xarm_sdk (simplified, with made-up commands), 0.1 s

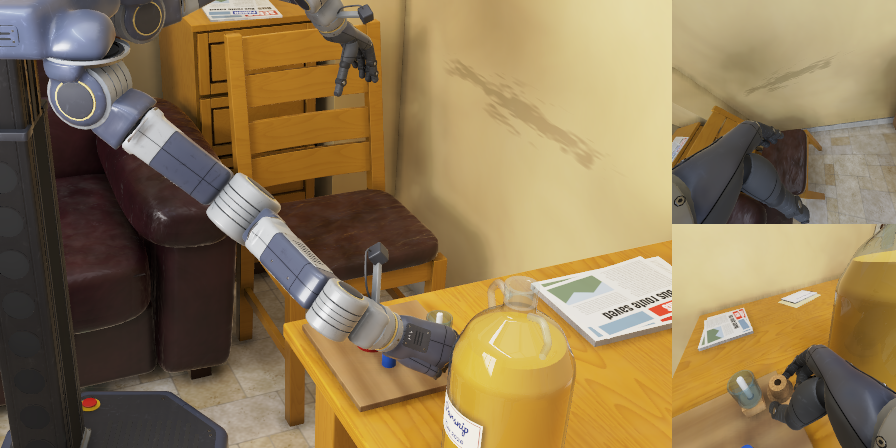R 617 -415 74, 25 64 -73, 94 -35 1, 21, tips 15 22 124, 14 71 125, 6 43 67, -9 40 59, -21 40 53. L 520 235 271, 3 -5 -100, -63 -77 2, 96, tips 15 12 123, 21 -106 124, 4 -106 125, -13 -107 122, -28 -104 102. Base. Camera 398 -1660 950, 4 88 -47, 100 -3 2
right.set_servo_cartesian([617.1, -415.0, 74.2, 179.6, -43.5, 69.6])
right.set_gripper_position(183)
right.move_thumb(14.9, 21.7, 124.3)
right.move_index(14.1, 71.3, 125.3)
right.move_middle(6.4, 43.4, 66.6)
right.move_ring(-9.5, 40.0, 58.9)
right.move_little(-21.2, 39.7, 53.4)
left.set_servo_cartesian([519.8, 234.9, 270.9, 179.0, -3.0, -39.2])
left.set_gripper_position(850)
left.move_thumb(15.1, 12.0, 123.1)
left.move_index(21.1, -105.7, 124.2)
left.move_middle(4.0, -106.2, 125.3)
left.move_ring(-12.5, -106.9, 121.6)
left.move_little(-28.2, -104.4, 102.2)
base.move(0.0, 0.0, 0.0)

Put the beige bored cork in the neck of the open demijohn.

right.set_servo_cartesian([614.6, -414.2, 114.8, 179.1, -35.4, 70.4])
right.set_gripper_position(51)
right.move_thumb(17.1, 47.8, 117.2)
right.move_index(18.0, 44.9, 117.4)
right.move_middle(6.4, 43.4, 63.6)
right.move_ring(-9.5, 40.8, 57.2)
right.move_little(-21.2, 40.7, 51.4)
left.set_servo_cartesian([519.8, 235.0, 270.9, 179.0, -3.1, -39.2])
base.move(0.1, -0.1, 0.0)
